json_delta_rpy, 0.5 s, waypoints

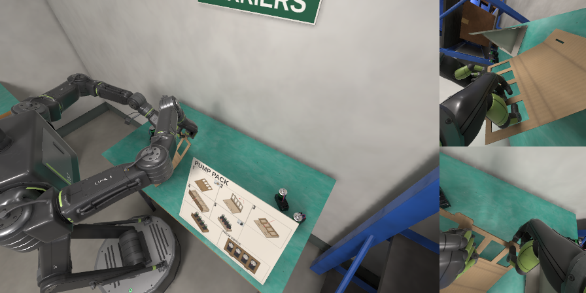R 525 79 967, -35 1 -94, 94 1 -35, 0, tips 17 37 106, 19 52 107, 7 43 64, -10 41 58, -21 41 52. L 480 187 929, 45 2 -89, -10 100 -2, 12, tips 18 -28 106, 17 -66 108, 7 -44 71, -10 -42 61, -22 -40 55. Base. Camera 374 -597 1675, 29 58 -76, 87 -49 -5

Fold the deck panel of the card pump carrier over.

{"right": {"position": {"x": 5.1, "y": -0.4, "z": -8.0}, "rotation": {"roll": 0.1, "pitch": -0.3, "yaw": 0.1}, "thumb": {"thumb_x": 2.9, "thumb_y": 17.0, "thumb_z": -11.0}, "index": {"index_x": 2.9, "index_y": -15.0, "index_z": -11.2}, "middle": {"middle_x": 0.0, "middle_y": 1.7, "middle_z": -1.7}, "ring": {"ring_x": -0.5, "ring_y": 1.3, "ring_z": -1.3}, "little": {"little_x": 0.0, "little_y": 0.9, "little_z": -0.9}}, "left": {"position": {"x": -17.7, "y": -3.8, "z": 3.1}, "rotation": {"roll": 0.4, "pitch": 0.8, "yaw": -0.9}, "grip": 0.14, "thumb": {"thumb_x": -0.9, "thumb_y": 3.0, "thumb_z": 0.1}, "index": {"index_x": -0.5, "index_y": -3.1, "index_z": 0.0}, "middle": {"middle_x": -0.5, "middle_y": 0.3, "middle_z": 2.0}, "ring": {"ring_x": 0.1, "ring_y": 2.1, "ring_z": 4.4}, "little": {"little_x": 0.7, "little_y": 1.4, "little_z": 4.6}}, "base": {"forward": -0.1, "left": 0.0, "turn_left": 0.0}}
